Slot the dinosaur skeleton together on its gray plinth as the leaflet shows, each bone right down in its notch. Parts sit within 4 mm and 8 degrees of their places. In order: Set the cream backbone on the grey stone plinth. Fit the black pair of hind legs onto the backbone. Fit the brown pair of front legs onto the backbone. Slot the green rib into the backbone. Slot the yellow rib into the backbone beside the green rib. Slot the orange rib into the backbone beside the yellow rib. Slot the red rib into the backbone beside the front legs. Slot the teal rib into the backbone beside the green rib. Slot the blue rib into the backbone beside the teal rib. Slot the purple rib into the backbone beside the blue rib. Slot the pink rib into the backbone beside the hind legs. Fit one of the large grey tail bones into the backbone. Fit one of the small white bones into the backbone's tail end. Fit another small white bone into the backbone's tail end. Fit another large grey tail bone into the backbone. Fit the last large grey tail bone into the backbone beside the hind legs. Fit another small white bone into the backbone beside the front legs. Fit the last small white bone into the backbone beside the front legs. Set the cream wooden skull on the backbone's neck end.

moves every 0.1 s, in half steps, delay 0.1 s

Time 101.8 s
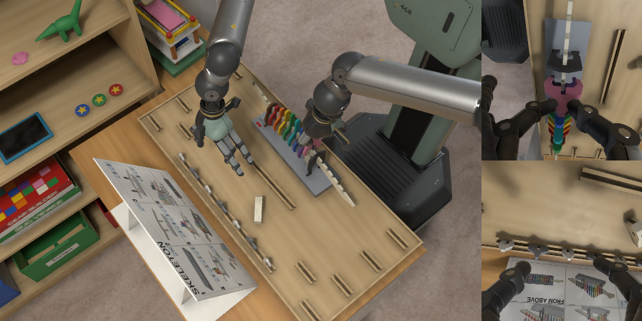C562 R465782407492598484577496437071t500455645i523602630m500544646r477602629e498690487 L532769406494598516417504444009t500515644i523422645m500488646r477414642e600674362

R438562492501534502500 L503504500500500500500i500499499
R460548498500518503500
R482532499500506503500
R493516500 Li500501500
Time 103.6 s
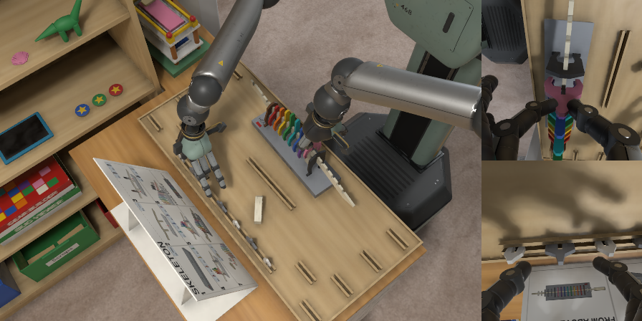C562 R452797405488599488561498421068t500456645i523602630m500542646r477603629e503705473 L532772406494598516417504444009t500515644i523423645m500488646r477414642e600676362

R502528503t500505500m500495500 L501522502
R502524503t500505500m500495500 L501520502
R502516503t500505500m500495500 L503516500
R504508502t500505500m500495500 L503512500
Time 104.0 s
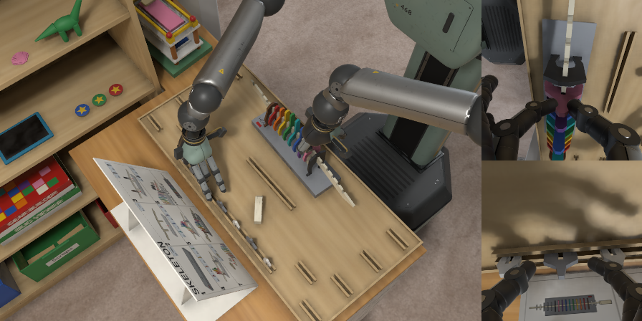C562 R452803405488599489561498421057t500462645i523602630m500537646r477603629e504709471 L532777406494598516417504444009t500515644i523423645m500488646r477414642e598679361

R504502502t500505500m500495500 L503510500
Rt500505500m500495500 L501506502
Rt500505500m500495500
Rt500505500m500495500
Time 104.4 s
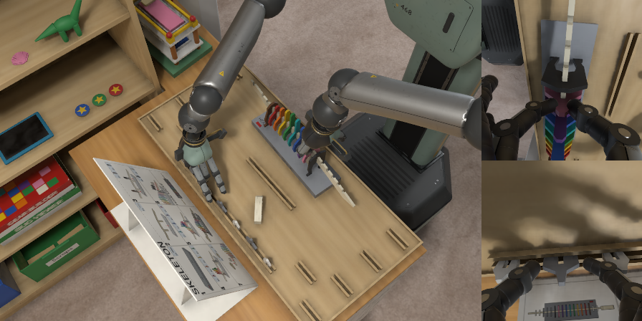C562 R452805405488599488561498421047t500467645i523602630m500531646r477603629e504710471 L532780406494598516417504444009t500515644i523423645m500488646r477413642e598681361

Rt500505500m500495500
Rt500505500m500495500
Rt500503499m500496499 Lt500491497m500512495r500498499
Rt500507498i500496503m500488497r500496504 Lt500497499m500504499r500499500
R505494504t500512496i500494505m500481494r500494505 L503498500501498502500t500501500m500499500
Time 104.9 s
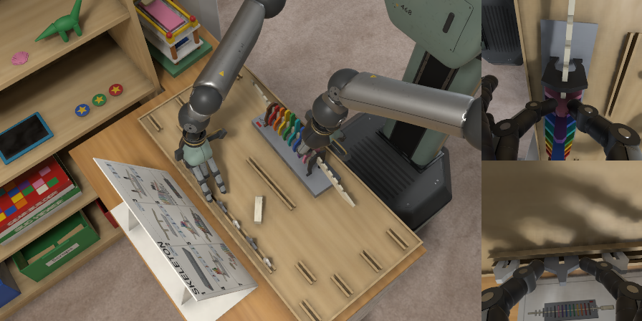C562 R452805405488599488561498421039t500471645i523602630m500528647r477603629e504710471 L532780406494598516417504444009t500515644i523423645m500488646r477413642e597681361

R507470502t500513496i500494505m500480493r500494505
R516442501498496501500t500514496i500494505m500480493r500494505 Lt500501500
R547420499498478501500i500494505m500480494r500494505 Lt500501500m500500499
R580412496500460500500i500493505r500493505e484426542 L502496503t500503500i500498499m500497500r500498499
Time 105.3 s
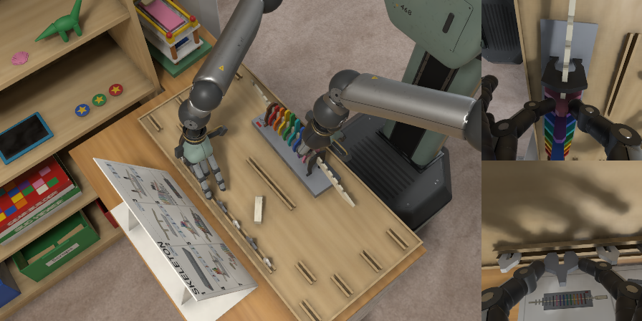C562 R453799404488599488562498422036t500472645i523596635m500526646r477597634e502706473 L532780406493598517418504443012t500516644i523423645m500486646r477414642e598681361

R602420492502448499500i500493504r500494504e496428534 L505476496t500508500i500491495m500492500r500493495
R617430488502440499500e501438527 L509456483497498500500t500512500i500486492m500488500r500494496
R624442488502436499500i500495503r500495503e506448518 L525452448497484500500t500513500i500486492m500487500r500490493
R627450485500432500500i500493504r500495503e510454507 L541458413498466501500t500513500i500484490m500487500r500492494
